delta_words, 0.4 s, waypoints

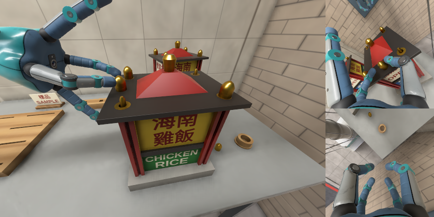R 366 -12 160, 0 100 0, 98 0 22, 37, tips 0 -25 123, 25 0 124, 0 25 123, -25 0 123. L -85 59 176, 94 30 16, 18 -2 -98, 30, tips 0 22 123, 96 0 109, 0 -22 124, -96 0 109. Base. Head -8 35. Camera 309, 0 57 82, 100 0 0

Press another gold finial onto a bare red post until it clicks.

R right 0 open 1t500499500i501500500m500500500r500500500 L left 28 up 30 near 6 open 1t500500500i500500500m500500500r500500500 E501500
